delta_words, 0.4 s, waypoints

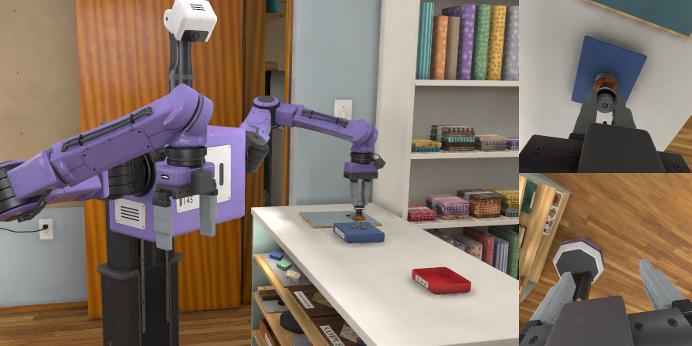R -120 274 953, 0 100 0, -61 0 -80, 94. L 316 388 1757, 0 100 0, 96 0 29, 25. Base. Camera 506, 0 17 99, 100 -1 0

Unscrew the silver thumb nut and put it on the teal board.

R right 0 L down 1 away 1 ccw 32 close 9
